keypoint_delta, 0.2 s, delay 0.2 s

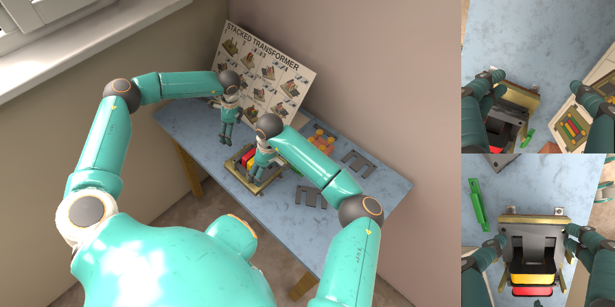R 67 837 461, 0 100 -2, -68 -1 -74, 79, tips 0 -52 145, 12 45 147, -12 44 146. L -40 841 635, 0 100 -1, 40 1 92, 89, tips 0 53 146, 12 -52 147, -12 -52 147. Base. Camera 916, -5 84 54, 100 6 0

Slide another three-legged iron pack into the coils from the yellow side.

R497501503490500491510500513t500501501i500505500m500506500 L500500500502500504498500495t500500500i500500500m500501500 B500500500
